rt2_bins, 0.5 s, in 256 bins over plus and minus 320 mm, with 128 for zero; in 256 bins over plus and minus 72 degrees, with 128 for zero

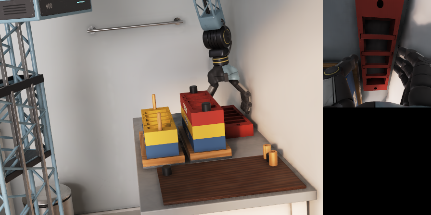R 624 365 63, 8 4 -100, 91 41 8, 106, tips 0 -66 176, 30 64 178, 0 63 178, -30 64 178. Base. Camera 1041 -1423 537, -35 91 -24, 94 33 -9

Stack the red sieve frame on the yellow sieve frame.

0 128 128 119 128 128 128 78 128 128 128 128 128 128 128 128 128 128 128 128 128 128 128
